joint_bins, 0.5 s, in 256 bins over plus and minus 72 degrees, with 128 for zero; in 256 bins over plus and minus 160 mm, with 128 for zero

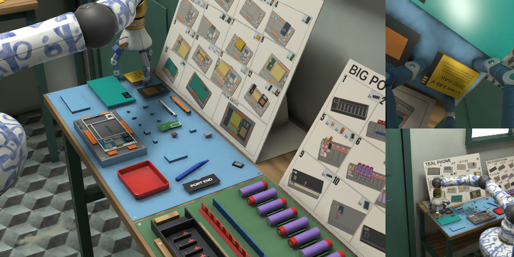R joints -153 -80 -100 73 -77 84 -35, 626 85 15, 0 0 -100, 18 98 0, 79, tips 0 -48 147, 41 24 146, -41 24 146. Torso joints 480. Base. Camera -206 -1054 717, 57 62 -53, 73 -68 0

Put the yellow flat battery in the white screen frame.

128 128 128 128 128 128 128 98 128 137 126 118 122 126 138 121 126 128 128 128 128
